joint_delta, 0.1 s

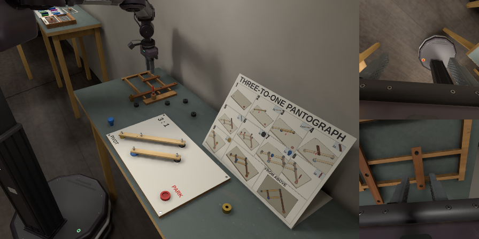R joints 80 48 -108 72 -63 1 -27, 526 -351 73, 0 0 -100, 61 79 0, 36. L joints -29 130 34 116 -72 29 143, 429 292 355, 0 0 -100, 0 -100 0, 110. Torso joints 889. Base. Camera -608 -983 704, 74 31 -60, 38 -93 -1

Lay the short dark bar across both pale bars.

R497498499497504501495500 B500500500
